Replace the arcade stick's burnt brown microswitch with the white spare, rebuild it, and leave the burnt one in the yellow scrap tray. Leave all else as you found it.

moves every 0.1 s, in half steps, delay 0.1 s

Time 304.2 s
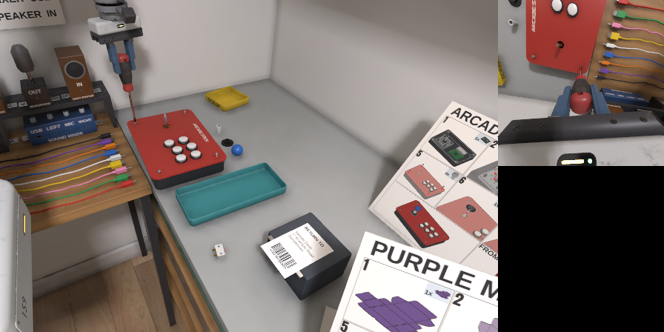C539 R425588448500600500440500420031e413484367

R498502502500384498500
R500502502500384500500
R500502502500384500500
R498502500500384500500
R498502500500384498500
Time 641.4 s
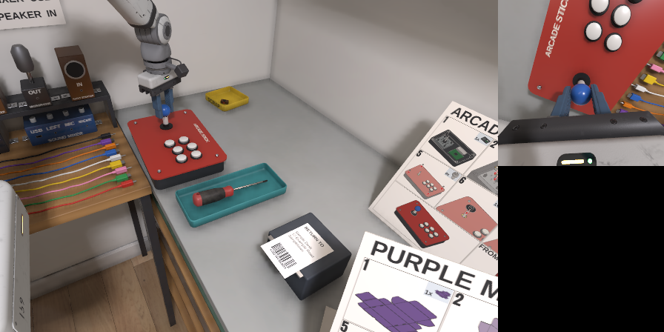C539 R447618446500600500439500421032e426500377

R500500500500620502500
R500500500500620502500
R500500500500620502500
R500500500502620502500
R500500500502620502500
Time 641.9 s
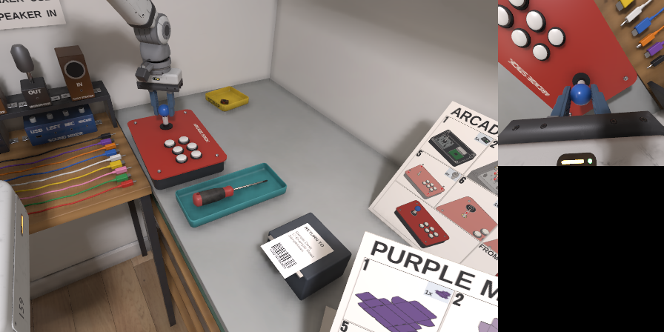C539 R447618446501600500400501509032e426500377

R500500500502620502500
R500500500502620502500
R500500500504620502500
R502500500504620502500
R502500500504620502500
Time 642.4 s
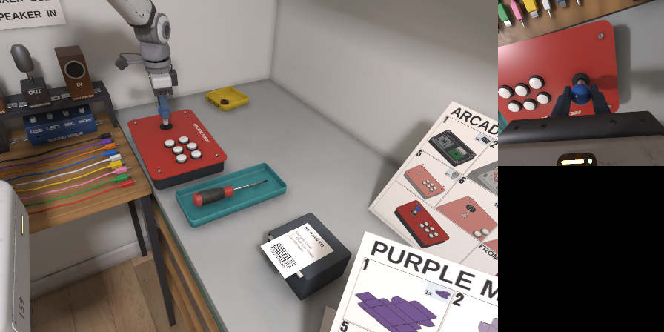C539 R447618446501600499475501597032e426500377

R502500498502620500500
R502500498502620500500
R502500498502620498500
R502500498500620498500
R502500498500618500500
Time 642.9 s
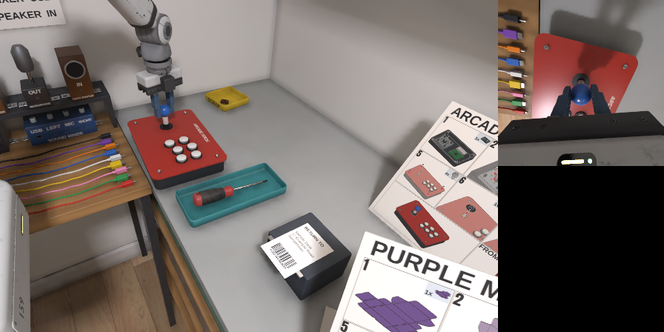C539 R447618446499600500576501565032e426500377

R500500498500610500500
R500500496500570500500
R500500496500526500500
hold
hold
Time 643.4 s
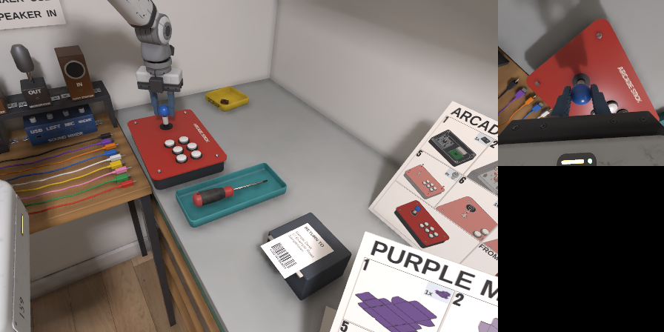C539 R447618446500600500600500495032e426500377

R500500496500500500512
hold
hold
R500498500
R500498502500490500500
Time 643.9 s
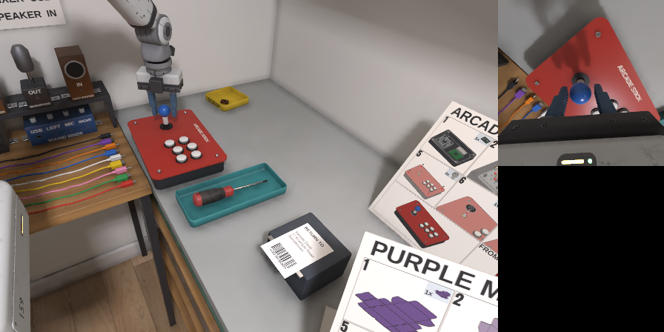C539 R447618446500600500600500495044e426500377

R498500500500450498500
R498500500500406498500
R500500500500384500500
R500500500500380500500
R500500500500380498500
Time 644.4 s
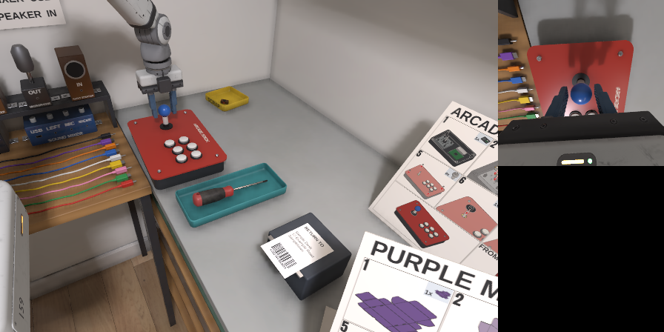C539 R447618446500600500580500560044e426500377

R500498500500382498500
R500498500498382500500
R500500500498380500500
R500500500500380500500
R500500500500380500500
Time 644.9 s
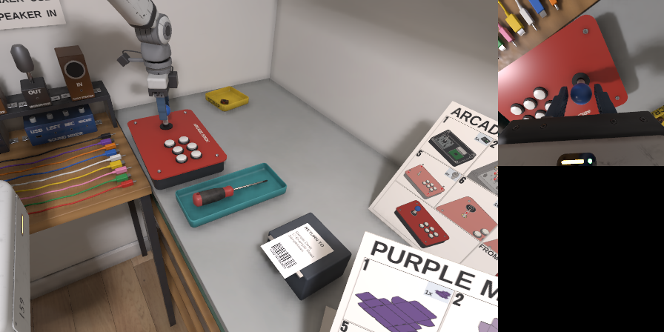C539 R447618446500600500493500600044e426500377

R500498498500380498500
R500500500500380498500
R498500500500380500500
R500500500500382500500
R500500500500382498500
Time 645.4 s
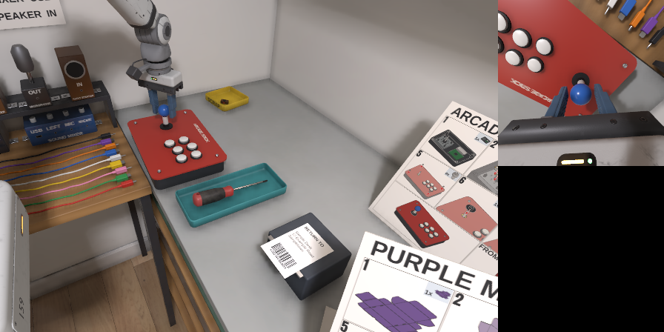C539 R447618446500600500404500526044e426500377

R500498498500380498500
R500498498500380498500
R500500500500380500500
R500500500498380500500
R500500500500380498500
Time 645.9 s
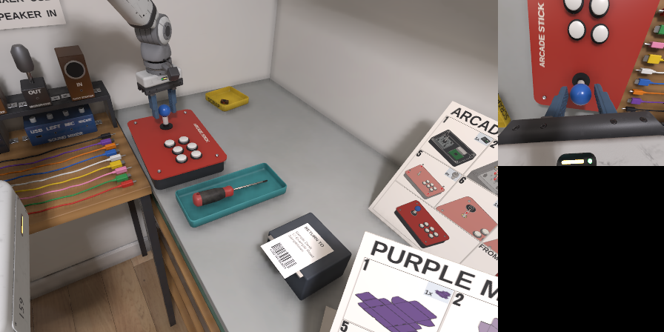C539 R447618446500600500434500425044e426500377

R500500500500380498500
R500500500500390498460
R500500500500430500460
R500498500500474500460
R500498500500496500465
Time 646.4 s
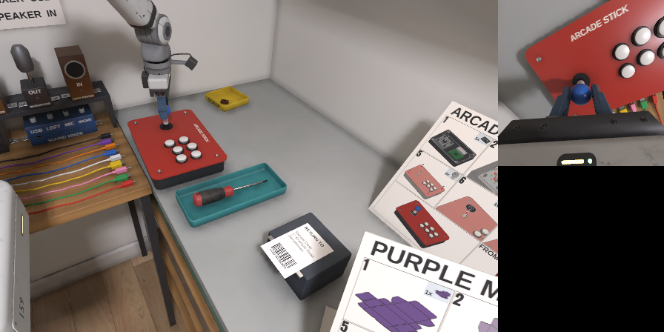C539 R447618446500600500513500401035e426500377

R500498498500510500500
R500498498500550500500
R500498498500594500500
R500498498500616500500
R500498498500620502500
